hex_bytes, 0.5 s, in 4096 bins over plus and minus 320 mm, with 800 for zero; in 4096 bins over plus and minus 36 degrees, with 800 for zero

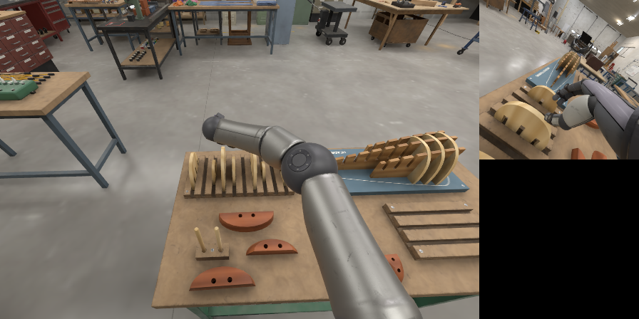R 57 471 501, 18 93 31, 98 -20 3, 26, tips 13 20 104, 20 59 105, 5 59 105, -8 34 55. Base. Camera 648, 0 72 69, 100 0 0

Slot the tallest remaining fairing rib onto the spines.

8017F77FE800800800AD2800800800800800800800800800800800800800AAE7FB
